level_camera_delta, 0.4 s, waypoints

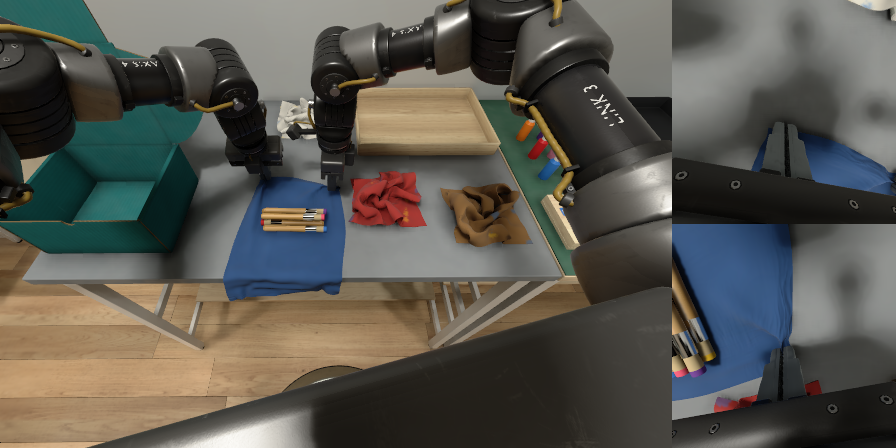R -10 497 464, -4 100 1, 3 -1 100, 2. L -173 492 493, -2 97 26, 100 1 3, 2. Base. Head -14 55. Camera 514, 0 82 57, 100 0 0

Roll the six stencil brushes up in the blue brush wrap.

R501500527505500506501 L501500526506498504501 B500500500
